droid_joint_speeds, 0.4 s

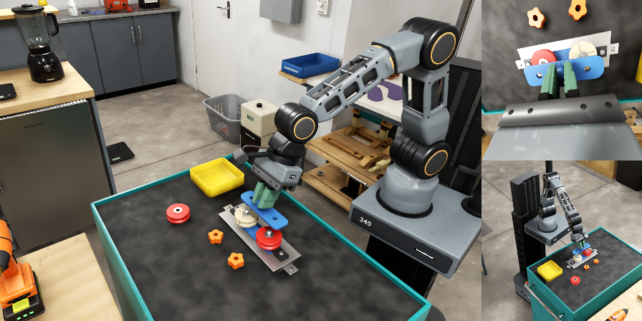R joints 20 11 108 6 38 165, 515 -154 105, 39 -7 -92, -16 -99 1, 12. Torso joints 503. Base. Camera 975 249 598, -59 -61 -54, -72 69 0

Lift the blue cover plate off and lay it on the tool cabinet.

[0.08, -0.24, 0.66, 0.14, -0.40, -0.22, 1.00, 0.000, 0.000, 0.000, 0.000]
